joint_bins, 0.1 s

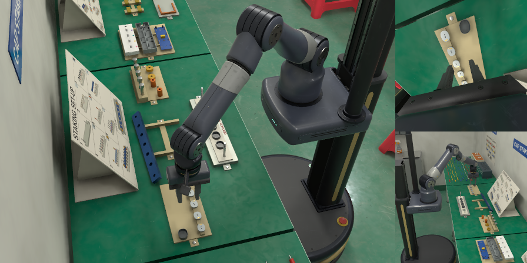R joints -34 58 63 0 59 -54, 529 320 880, 1 0 -100, 100 -2 1, 39. Torso joints 526. Base. Camera 698 1082 1925, -18 -68 -71, -97 25 0

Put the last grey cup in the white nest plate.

124 139 108 128 136 132 91 128 128 128 128
